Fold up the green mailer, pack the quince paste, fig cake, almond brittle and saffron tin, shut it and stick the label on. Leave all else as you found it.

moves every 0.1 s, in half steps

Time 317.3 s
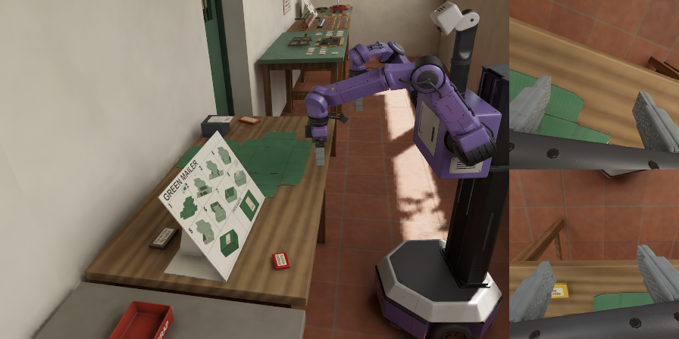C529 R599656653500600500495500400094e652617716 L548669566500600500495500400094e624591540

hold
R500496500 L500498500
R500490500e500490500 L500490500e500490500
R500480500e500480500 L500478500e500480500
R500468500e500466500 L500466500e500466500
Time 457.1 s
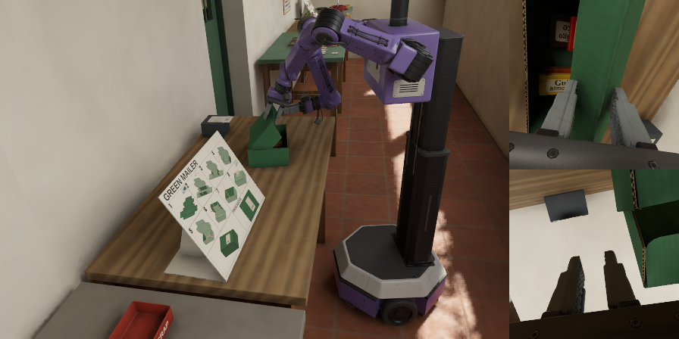C529 R522665685402517505495498400025e553574678 L506658638458591501409458502038e558558577

L524542493501500540500e522486557
R498500502 L522542493501500540500e510508548
L520544495501500540500e495530536
L518544495501500540500e485548528
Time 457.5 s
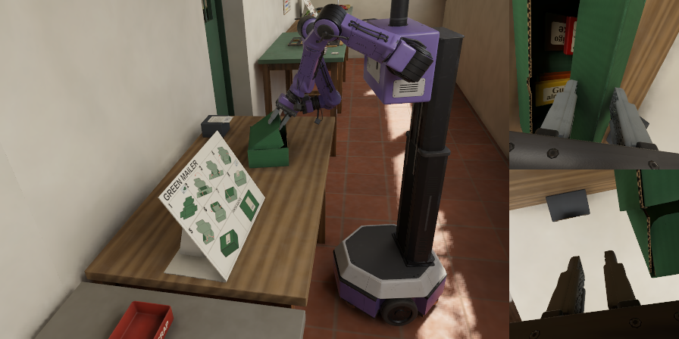C529 R522665685402517505495498400025e553574678 L510665638438579501421438502039e560557586

L514542498501502536500e479560519
L508532500503502516500e474554489
L502522500502500492500e473540461
L500512498499500470500e478518447
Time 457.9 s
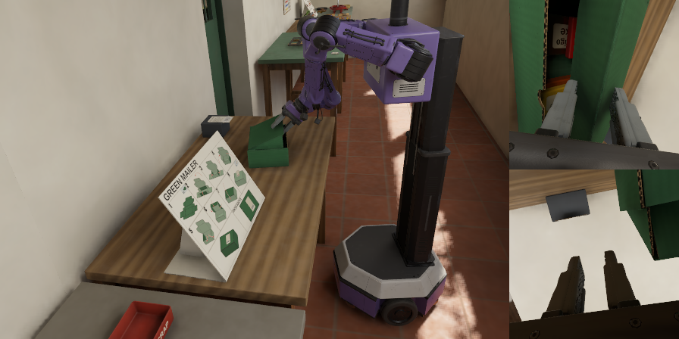C529 R522665685402517505495498400025e553575678 L512670638429570501430429502039e556565586

L500506498499500456504e484506446
L504504498498500450500
L506500500498500448511
L512502500498500448500
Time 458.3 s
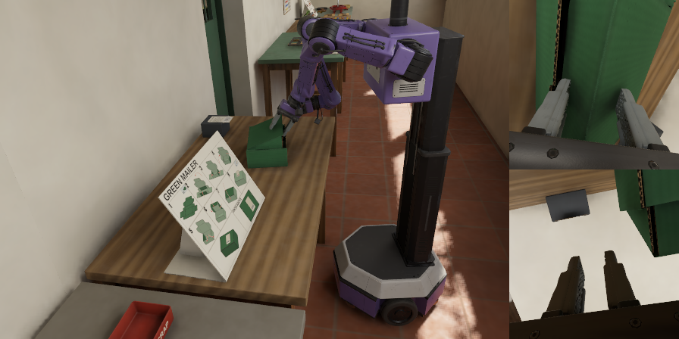C529 R522665685402517505495498400025e553575678 L513671638448586500414448502054e554566578

L518504499500500448516
L524510499500500448500
L530512501500500450515e483546469
L536518499498500450500
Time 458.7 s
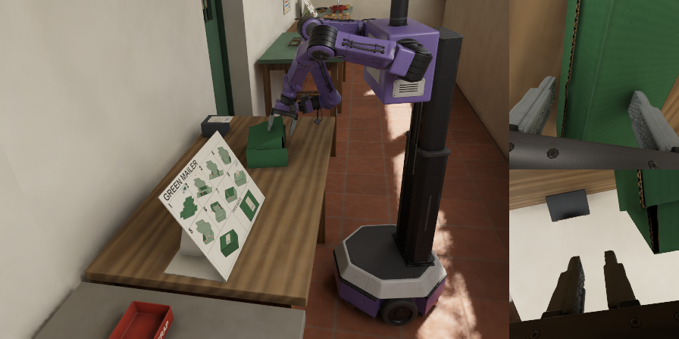C529 R522665685402517505495498400025e553574678 L516672638474597500403474502086e552570573

L538520499499500454500
L532526499499500462500
L524530499499500470500
L514524500
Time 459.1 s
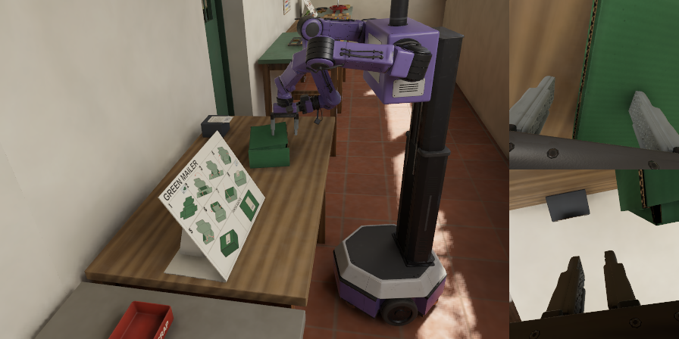C529 R522665685402518505495498400025e553574678 L521675638496600500400496502086e550577571

L508508500
L504462500
L502424500e505462484
L500422500e507458482
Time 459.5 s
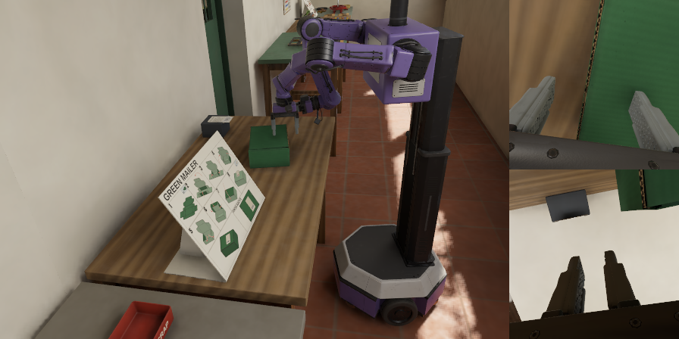C529 R522665685402518505495498400025e553575678 L522672638500600500400500502085e551576570

hold
hold
hold
hold
